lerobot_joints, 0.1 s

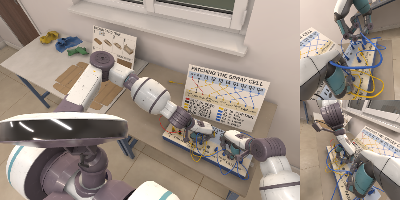R joints 40 66 -15 125 85 -67 -3, 540 -271 149, -18 15 -97, 71 70 -3, 0, tips 24 45 134, 28 65 136, 9 55 79. L joints 115 23 -111 116 45 -50 67, 576 -144 72, -7 0 -100, -71 71 4, 0, tips 23 -44 133, 28 -65 136, 9 -56 78. Torso joints 423. Base. Camera 85 -299 1084, 46 42 -78, 54 -83 -14
{"right_j1.pos": 40.1, "right_j2.pos": 65.8, "right_j3.pos": -15.3, "right_j4.pos": 124.8, "right_j5.pos": 84.6, "right_j6.pos": -66.9, "right_j7.pos": -3.4, "right_grip.pos": 0, "right_thumb_x.pos": 24.1, "right_thumb_y.pos": 44.9, "right_thumb_z.pos": 133.7, "right_index_x.pos": 27.8, "right_index_y.pos": 64.7, "right_index_z.pos": 135.6, "right_middle_x.pos": 8.9, "right_middle_y.pos": 55.1, "right_middle_z.pos": 78.7, "left_j1.pos": 115.4, "left_j2.pos": 23.5, "left_j3.pos": -111.1, "left_j4.pos": 115.9, "left_j5.pos": 45.1, "left_j6.pos": -50.4, "left_j7.pos": 67.2, "left_grip.pos": 0, "left_thumb_x.pos": 23.2, "left_thumb_y.pos": -44.2, "left_thumb_z.pos": 133.4, "left_index_x.pos": 27.7, "left_index_y.pos": -65.4, "left_index_z.pos": 135.8, "left_middle_x.pos": 8.9, "left_middle_y.pos": -56.1, "left_middle_z.pos": 78.5, "t1.pos": 422.6, "forward.pos": 0.0, "left.pos": 0.0, "turn_left.pos": 0.0}

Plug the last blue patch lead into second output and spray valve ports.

{"right_j1.pos": 40.2, "right_j2.pos": 65.8, "right_j3.pos": -15.3, "right_j4.pos": 124.7, "right_j5.pos": 84.6, "right_j6.pos": -67.0, "right_j7.pos": -3.4, "right_grip.pos": 0, "right_thumb_x.pos": 24.1, "right_thumb_y.pos": 50.5, "right_thumb_z.pos": 130.6, "right_index_x.pos": 28.6, "right_index_y.pos": 59.2, "right_index_z.pos": 132.4, "right_middle_x.pos": 8.9, "right_middle_y.pos": 55.1, "right_middle_z.pos": 78.6, "left_j1.pos": 115.1, "left_j2.pos": 23.3, "left_j3.pos": -111.3, "left_j4.pos": 115.7, "left_j5.pos": 45.0, "left_j6.pos": -50.3, "left_j7.pos": 67.1, "left_grip.pos": 0, "left_thumb_x.pos": 24.2, "left_thumb_y.pos": -51.2, "left_thumb_z.pos": 131.1, "left_index_x.pos": 28.6, "left_index_y.pos": -59.5, "left_index_z.pos": 133.3, "left_middle_x.pos": 8.9, "left_middle_y.pos": -56.2, "left_middle_z.pos": 78.5, "t1.pos": 422.5, "forward.pos": 0.1, "left.pos": 0.0, "turn_left.pos": 0.0}
